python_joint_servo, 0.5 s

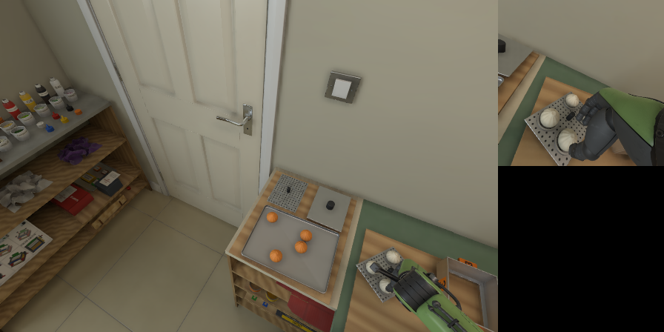R joints -30 44 104 -61 83, 304 -456 74, 0 0 -100, 56 -83 0, 41, tips 15 19 125, 24 75 125, 6 75 125, -10 40 66. Torso joints 868. Base. Camera 129 -9 822, 67 -8 -74, -11 -99 0
arm.servo_j([-0.521, 0.766, 1.821, -1.061, 1.452])
arm.gripper.move(0.041)
arm.move_thumb(0.015, 0.019, 0.125)
arm.move_index(0.024, 0.075, 0.125)
arm.move_middle(0.006, 0.075, 0.125)
arm.move_ring(-0.010, 0.040, 0.066)
torso.move(0.868)
base.move(0.000, 0.000, 0.000)

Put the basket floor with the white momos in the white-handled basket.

arm.servo_j([-0.524, 0.775, 1.836, -1.084, 1.480])
arm.move_middle(0.006, 0.076, 0.125)
